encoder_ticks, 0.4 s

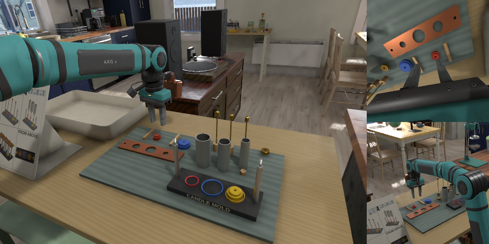R joints 11 12 88 0 79 6, 769 -139 105, 0 0 -100, 29 96 0, 40. Camera 120 -495 489, 82 32 -48, 34 -94 -5
2174,2189,3055,2045,2947,2114,40

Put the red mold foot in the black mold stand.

2152,2208,3080,2047,2904,2232,40
